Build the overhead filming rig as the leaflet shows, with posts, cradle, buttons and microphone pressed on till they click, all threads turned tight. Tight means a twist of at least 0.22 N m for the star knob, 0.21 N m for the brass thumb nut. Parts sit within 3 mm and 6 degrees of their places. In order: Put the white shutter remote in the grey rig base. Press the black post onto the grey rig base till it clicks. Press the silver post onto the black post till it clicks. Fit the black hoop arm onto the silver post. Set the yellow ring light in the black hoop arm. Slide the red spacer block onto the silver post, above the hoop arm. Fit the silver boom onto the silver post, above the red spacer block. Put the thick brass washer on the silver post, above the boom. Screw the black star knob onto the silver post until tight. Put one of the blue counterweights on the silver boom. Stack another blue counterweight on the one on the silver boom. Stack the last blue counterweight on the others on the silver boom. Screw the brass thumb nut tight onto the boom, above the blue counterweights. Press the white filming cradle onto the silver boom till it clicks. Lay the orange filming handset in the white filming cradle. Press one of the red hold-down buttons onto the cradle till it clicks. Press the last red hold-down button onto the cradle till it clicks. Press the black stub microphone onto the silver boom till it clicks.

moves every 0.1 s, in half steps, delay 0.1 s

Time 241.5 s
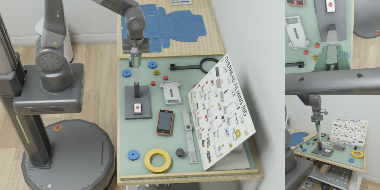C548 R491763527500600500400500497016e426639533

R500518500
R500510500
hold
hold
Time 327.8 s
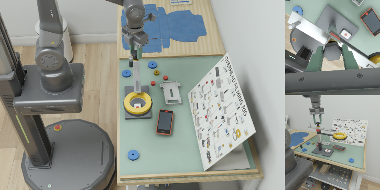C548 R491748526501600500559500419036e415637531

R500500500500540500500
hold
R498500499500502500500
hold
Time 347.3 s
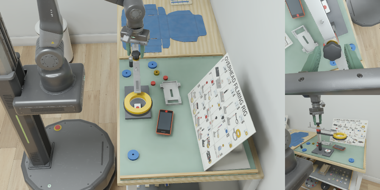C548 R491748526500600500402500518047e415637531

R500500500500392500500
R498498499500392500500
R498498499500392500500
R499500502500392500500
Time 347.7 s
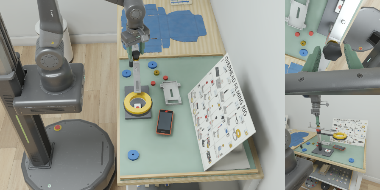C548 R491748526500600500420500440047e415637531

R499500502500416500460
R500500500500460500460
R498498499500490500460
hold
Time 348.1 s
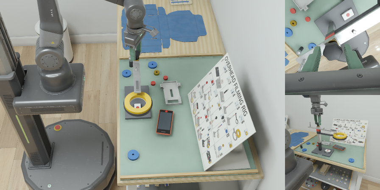C548 R491748526500600500458500409038e415637531

R498498499500500500490
R500498500500500500490
R500498500500518500490
R498498499500548500500
R498498499500562500500
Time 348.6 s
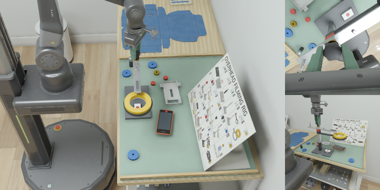C548 R491748526500600500453500412036e415637531

R498498499500556500500
R498498499500550500500
R498498499500546500500
R500498500500546500500
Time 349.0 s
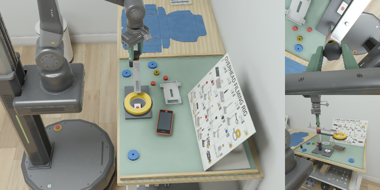C548 R491748526500600500420500440036e415637531

R500498500498546499500
R498498499498546499500
R498498499500546500500
R498498499500544500500
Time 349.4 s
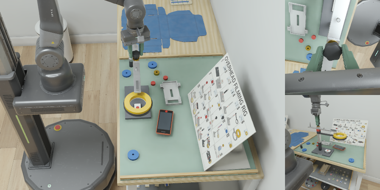C548 R491748526500600500404500471036e415637531

R498498499500544500500
R498498499500546500500
R500498500500546500500
R500498500498546499500
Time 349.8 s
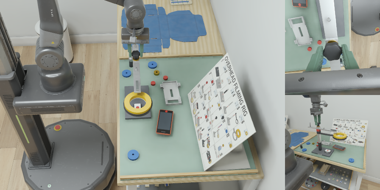C548 R491748526500600500400500505036e415637531

R498498499498546499500
R498498499500546500500
R498498499500546500500
R498498499498546499500
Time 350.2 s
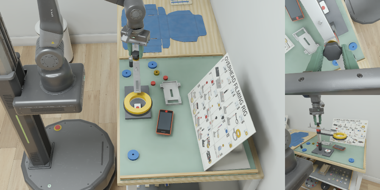C548 R491748526500600500408500539036e415637531

R498498499498546499500
R500498500498546499500
R500498500498546499500
R498498499498546499500
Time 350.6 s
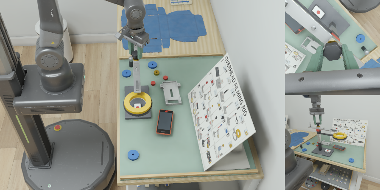C548 R491749526500600501427499568036e415637531

R498498499498548499500
R498498499498548499500
R498498499498548499500
R498500499498548499500
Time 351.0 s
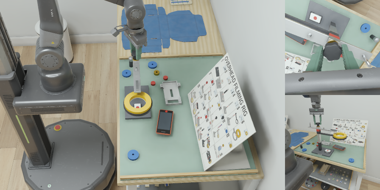C548 R491749526500600501454499589036e415637531

R498500499497548501500
R498498499497548501500
R498498499498548499500
R498500499497550501500
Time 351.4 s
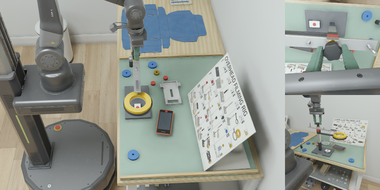C548 R491749526500600501487499599036e415637531

R498500499497550501500
R498500499497550501500
R498500499497552501500
R498500499497542501500
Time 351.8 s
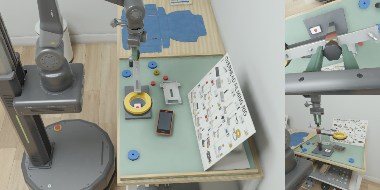C548 R491749526500600501521499598036e415637531

hold
hold
hold
hold
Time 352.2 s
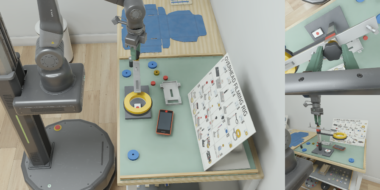C548 R491749526500600501537499593036e415637531

hold
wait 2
R498502499498460499500
R500502500498418499500
R500500500499396502500
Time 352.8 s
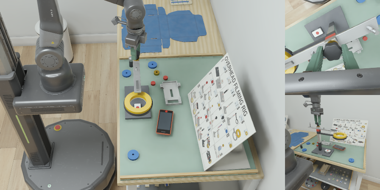C548 R491749526500600501527499596036e415637531

R498500499499392502500
R498500499500394500500
R498502499500396500500
R500500500500396500500
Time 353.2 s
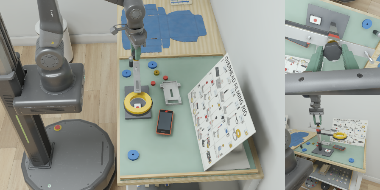C548 R491748526500600500453500588036e415637531

R499500502500396500500
R499500502500398500500
R498500499501398503500
R498500499501398503500
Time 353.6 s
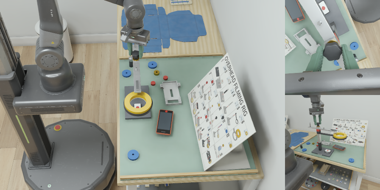C548 R491748526501600500404501529036e415637531

R497500501499398502500
R497500501499398502500
R498500499499400502500
R498500499499400502500
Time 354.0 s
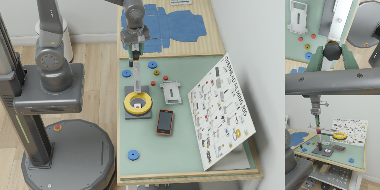C548 R491748526501600500412501453036e415637531

R498500499499406502500
R498500499499440502500
hold
hold
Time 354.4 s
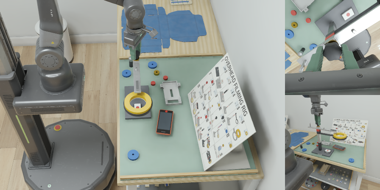C548 R491748526501600501456501410036e415637531

hold
R497502501499530502500
R497502501499558502500
R498502499499556502500
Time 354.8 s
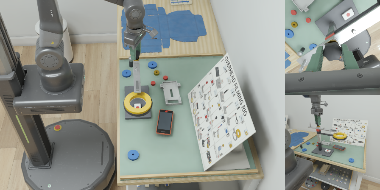C548 R491748526501600501450501414036e415637531

R498502499499546502500
R497502501499540502500
R497502501499538502500
R498502499499538502500
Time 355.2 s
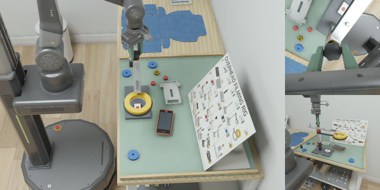C548 R491748526501600500422501438036e415637531

R498502499499538502500
R497502501499538502500
R497502501499538502500
R498502499499538502500
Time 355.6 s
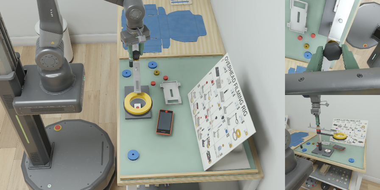C548 R491748526501600500408501462036e415637531

R498502499499538502500
R497502501499538502500
R497502501499538502500
R498502499499538502500
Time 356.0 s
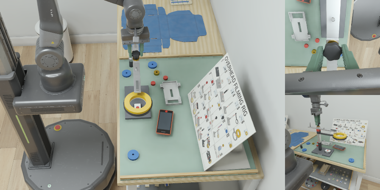C548 R491748526501600500401501489036e415637531

R500502500501538503500
R499502502499538502500
R497502501500538500500
R498502499502538501500
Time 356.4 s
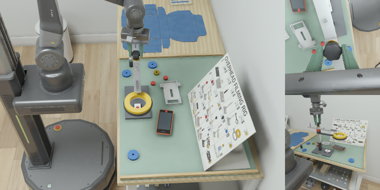C548 R491748526500600500402500517036e415637532

R500502500501538503500
R499502502500538500500
R497502501500538500500
R498502499502538501500
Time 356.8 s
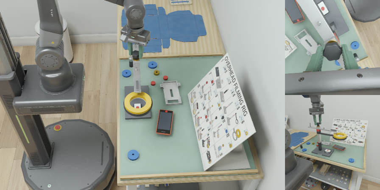C548 R491748526500600500410501544036e415637531

R500502500502538501500
R499502502500538500500
R499502502500538500500
R500502500500538500500
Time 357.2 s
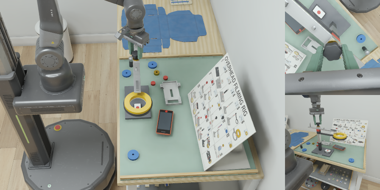C548 R491748526500600500426500568036e415637531

R500502500500538500500
R500502500500538500500
R498502499500538500500
R498502499500538500500
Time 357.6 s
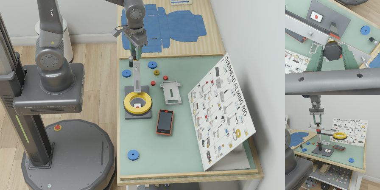C548 R491748526500600500448500585036e415637532

R500502500500538500500
R500502500500538500500
R500502500500538500500
R500502500500536500500
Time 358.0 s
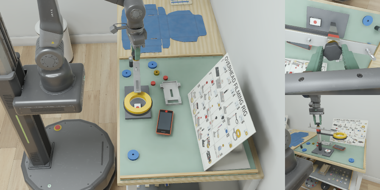C548 R491749526500600500474500597036e415637532

R500502500500538500500
R500502500500538500500
R498502499500538500500
R500502500500538500500
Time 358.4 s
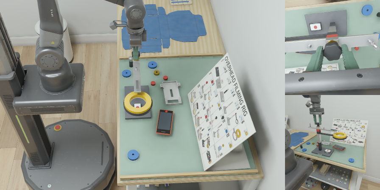C548 R491749526500600500502500600036e415637532

R500502500500538500500
R500502500500538500500
R498502499500536500500
R500502500500522500500
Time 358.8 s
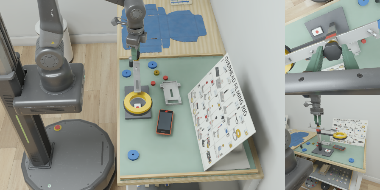C548 R491749526500600500529500596036e416637532

hold
hold
R498502499500516500500
R498502499500530500500
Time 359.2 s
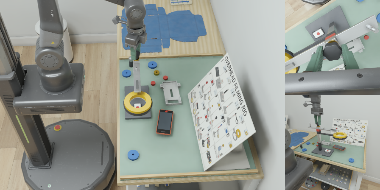C548 R491749526499600500538500592036e416637532

R500502500500534500500
R500502500498534499500
R500502500498534499500
R498502499500536500500
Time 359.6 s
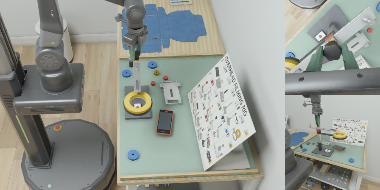C548 R491749526500600500559500581036e416637532

R498502499500536500500
R500502500498534499500
R500502500500534500500
R500502500500534500500
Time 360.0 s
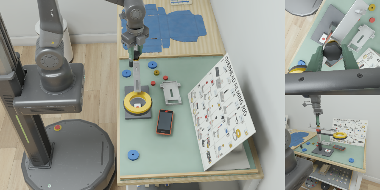C548 R491749526500600500577500563036e415637532

R498500499500522500500
hold
hold
R500500500500516500500
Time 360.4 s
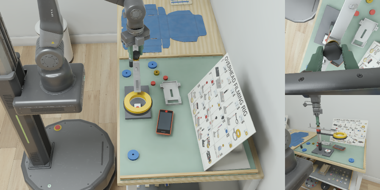C548 R491749526500600500586500550036e415637531

R500500500500530500500
R498502499498534499500
R498502499498536499500
R500502500500536500500
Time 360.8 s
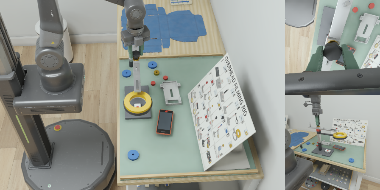C548 R491749526500600500594500534036e415637531

R500502500500532500500
R498502499500520500500
hold
hold
